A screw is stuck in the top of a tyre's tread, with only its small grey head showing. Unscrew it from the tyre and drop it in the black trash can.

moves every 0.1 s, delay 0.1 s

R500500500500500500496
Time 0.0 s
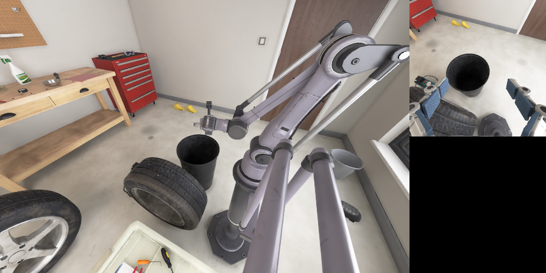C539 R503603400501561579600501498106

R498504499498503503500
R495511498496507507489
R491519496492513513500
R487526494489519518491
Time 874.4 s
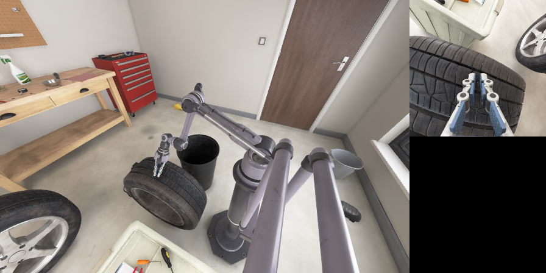C539 R426676375469585458405469507009

R501505501
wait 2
R501506501
R501506502501500499490
R500508502
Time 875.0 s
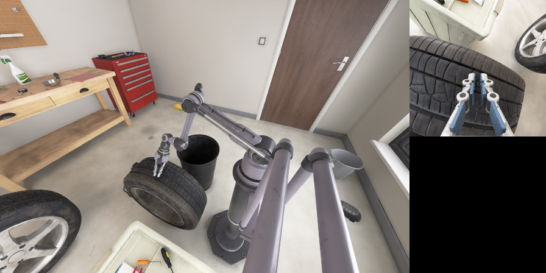C539 R426676375468585457406468507010

R499510502
hold
hold
hold
R500510502502493498500
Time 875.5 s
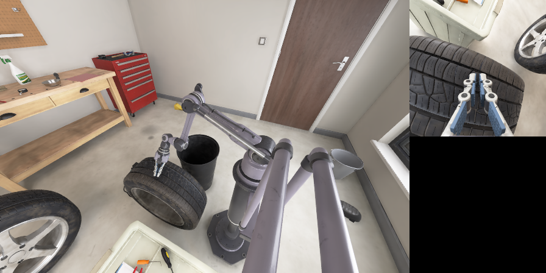C539 R425676375468584457406467507006

R500511502503485497500
R500511502503481497500
R500511502503481497500
R500511502504481498500
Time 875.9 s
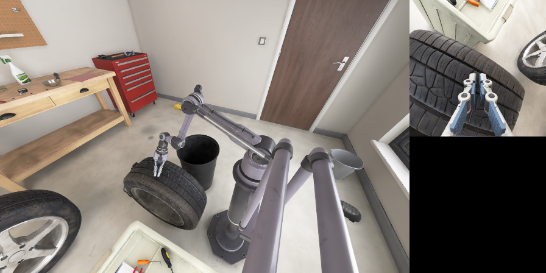C539 R425676375477585453406468489006

R500511502504483498500
R500511502503489498500
hold
hold
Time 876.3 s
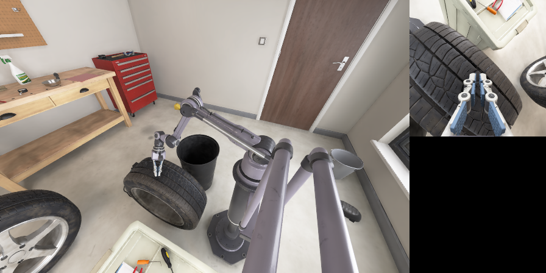C539 R425676376489586451410470468006

R500511502503492499500
R501511502504484498500
R501511502504482498500
R501511503504482498500
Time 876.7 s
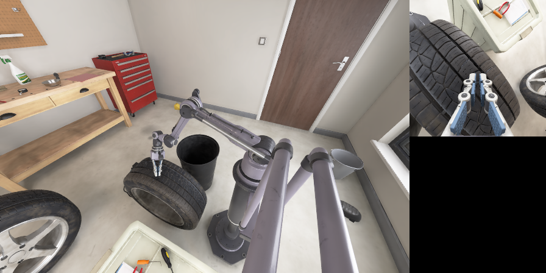C539 R425676376494587451414470459006

R501511503504481498500
R500511503504481499500
R500511503505481499500
R500510503504483499500
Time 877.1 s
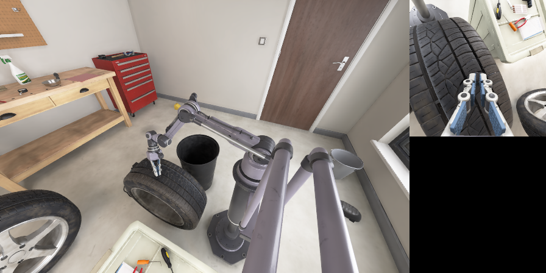C539 R425676376510588454430473434007

R500510503503490499500
R501510503503496499500
hold
hold
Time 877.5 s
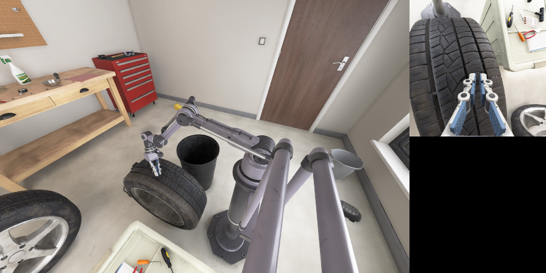C539 R425676377518589457442474422007

R500506501503500500510
R500502500503500500506
R500500500
R500496499500501499500
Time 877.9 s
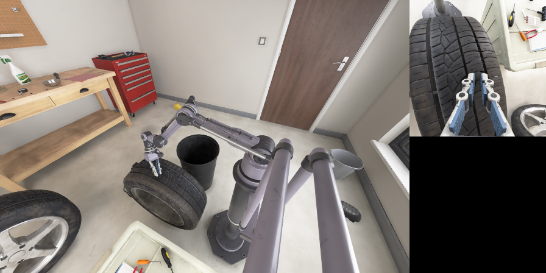C539 R425676377517590459442476422016

R500494499499507500500
R501495500499513501500
R501498500499515501500
R501499499499516501500
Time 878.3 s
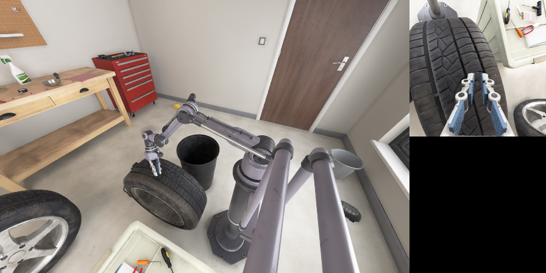C539 R425674376515589457437475426013

R501500500498516501500
R501500500498515501500
R501500500498515501500
R501500499499515501500
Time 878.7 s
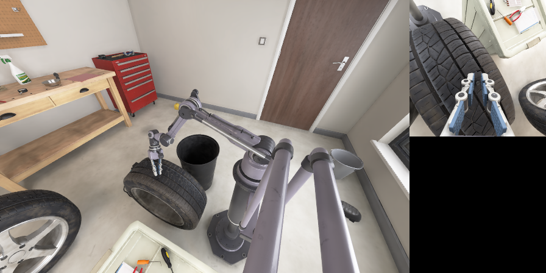C539 R426674376503588453422473444013

R500501500499509500500
R500502500
R500502500500500500500
hold
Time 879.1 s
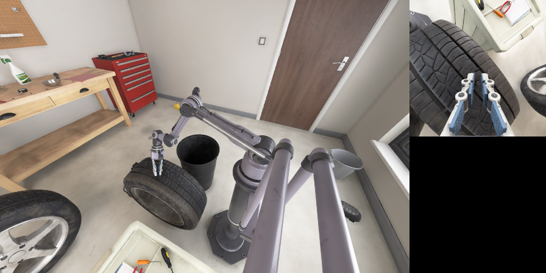C539 R426675376494588452414472459013

hold
hold
R499500501500501500496
R498500502
R499500500500501500500
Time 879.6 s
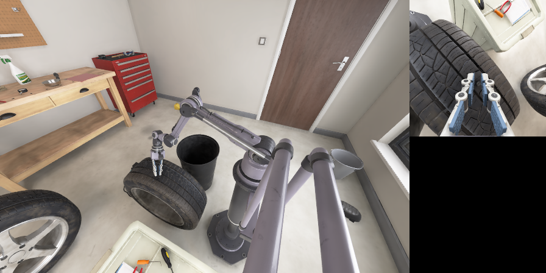C539 R426675376494588452413472459012

R501500498
hold
hold
hold
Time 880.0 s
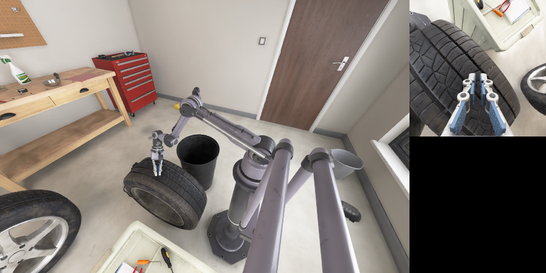C539 R426675376493588452413472460008

R500502500
R500503500
R500502500
R499502500
R500503501
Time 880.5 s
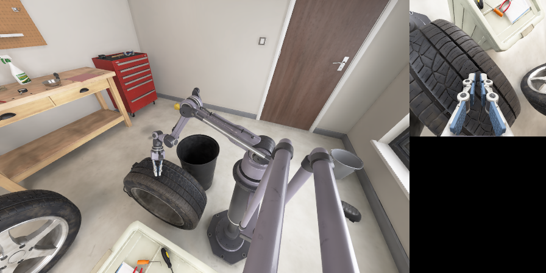C539 R426676376493588452413472460008

hold
R500504502
R500505502
hold
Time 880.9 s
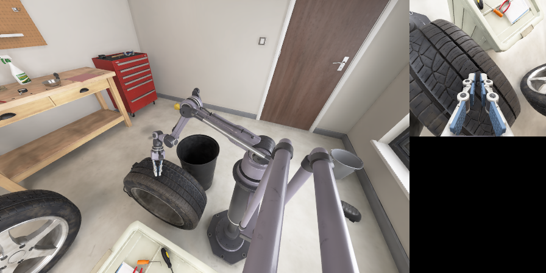C539 R426676376493587452413471460009

hold
R500506502
R500507502501501500491
R499508502
R500510502
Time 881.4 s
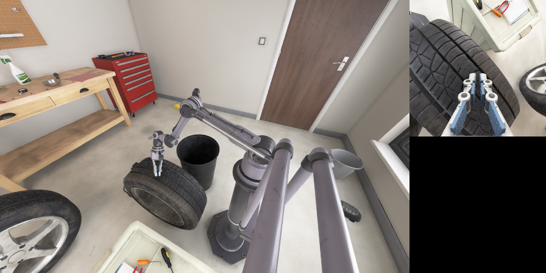C539 R426676376492587451413470460006

R500510502502500499500
hold
hold
R500510502503493498500
R500511501504485498500
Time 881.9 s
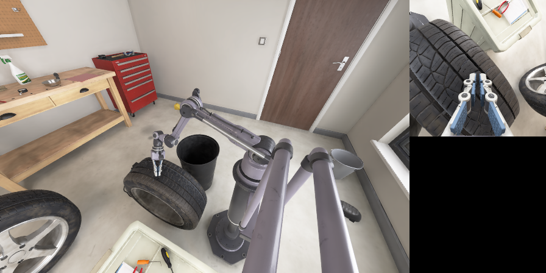C539 R426676376492587451414469460005

R500511501504481498500
R500511502504481498500
R500511502504481498500
R500511501504483498500
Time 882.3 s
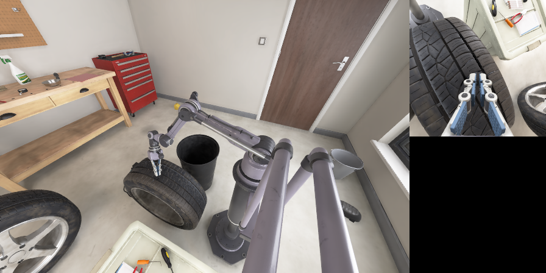C539 R426676376506588453426472439005

R500511501503489499500
hold
hold
hold
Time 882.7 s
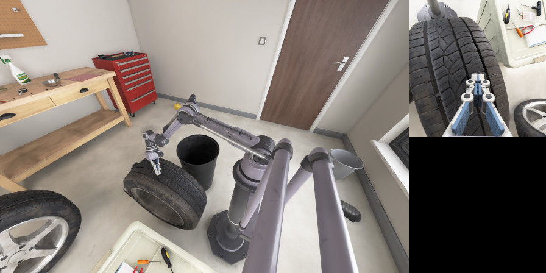C539 R425675377515589456437475427000

R499507499502500500510
R499502499502500500507
R499499499
R500496500500501500500
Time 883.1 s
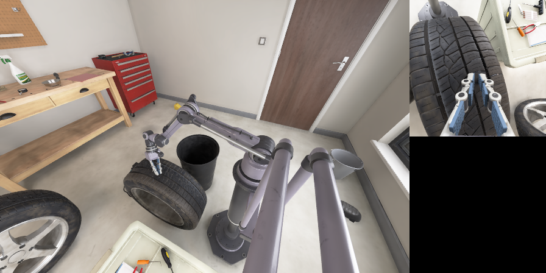C539 R425676377514590458437476426012

R501496499499508500500
R501497498498515501500
R501499498498518501500
R501500498498518501500
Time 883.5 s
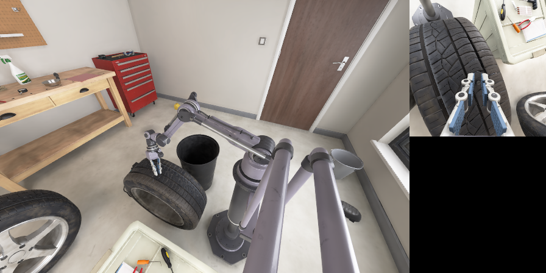C539 R426674377509589455429474435013

R501500498498518501500
R501500498498517501500
R500501499499511501500
R500502500
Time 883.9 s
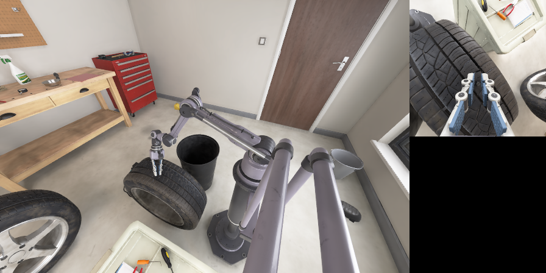C539 R426674376495588452414472457013

hold
hold
hold
R498500502501493500496
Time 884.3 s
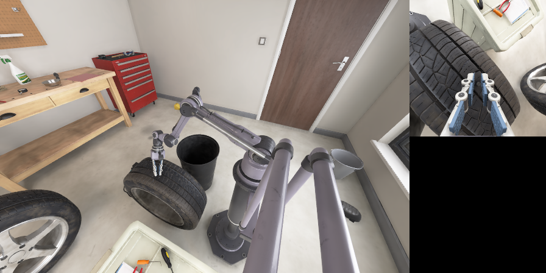C539 R426675376493588452413471460013

R497500503501488500500
R499501501501491499500
R501501499
R501501498
